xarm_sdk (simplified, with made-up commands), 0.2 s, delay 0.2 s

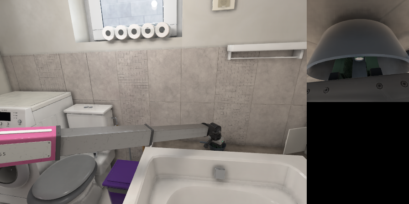R 959 890 32, 23 25 -94, -77 63 -2, 25. Camera 728 -230 754, -20 93 -31, 98 20 -4
arm.set_servo_cartesian([958.7, 889.9, 32.4, -178.9, 19.6, -128.9])
arm.set_gripper_position(222)

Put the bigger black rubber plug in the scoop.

arm.set_servo_cartesian([951.9, 886.9, 67.1, -178.9, 19.5, -129.1])
